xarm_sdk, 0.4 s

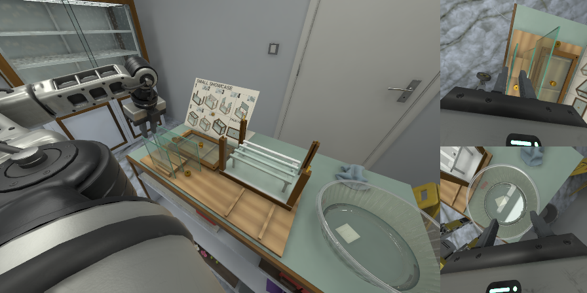R 552 -153 270, 16 26 -95, 86 -51 0, 67. L 217 562 222, -7 30 -95, 98 21 0, 24. Base. Head 47 39. Camera 98 63 514, 53 57 -63, 74 -68 0
right.set_servo_cartesian([552.3, -152.7, 270.4, -180.0, -17.9, 59.1])
right.set_gripper_position(521)
left.set_servo_cartesian([216.7, 561.6, 221.8, -179.9, -18.1, 102.3])
left.set_gripper_position(184)
base.move(0.0, 0.0, 0.0)
head.move(47.4, 38.7)

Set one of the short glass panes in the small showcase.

left.set_servo_cartesian([217.3, 562.3, 168.1, -179.8, -18.1, 102.2])
head.move(47.3, 38.8)
